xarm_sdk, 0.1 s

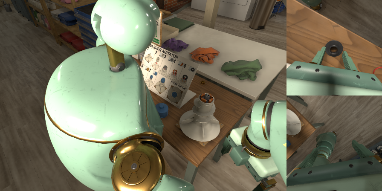R 309 -242 369, 0 0 -100, 0 -100 0, 110. L 91 589 32, 0 0 -100, -66 75 0, 54. Base. Camera 32 -386 850, 15 71 -68, 97 -25 -5
right.set_servo_cartesian([309.2, -242.4, 368.8, -180.0, 0.1, 0.1])
right.set_gripper_position(850)
left.set_servo_cartesian([91.2, 589.1, 32.3, -179.9, 0.3, -138.8])
left.set_gripper_position(420)
base.move(0.0, 0.0, 0.0)

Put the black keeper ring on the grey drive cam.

right.set_servo_cartesian([309.6, -242.4, 368.7, -180.0, 0.2, 0.1])
left.set_servo_cartesian([91.8, 585.8, 18.3, -179.6, 0.1, -138.8])
